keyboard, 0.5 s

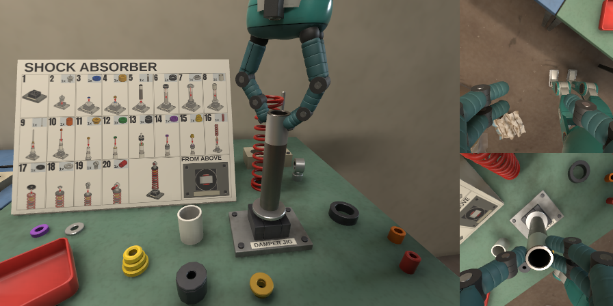R 61 69 272, 0 100 1, 86 0 -52, 20, tips 0 -18 145, 12 18 146, -12 21 146. L -367 -38 -109, 0 100 0, 79 0 61, 60, tips 0 39 145, 12 -38 146, -12 -38 146. Base. Head -38 25. Camera 273, 0 42 91, 100 0 0

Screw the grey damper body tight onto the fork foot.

R> d1 w1 i1 e56 j1 x15
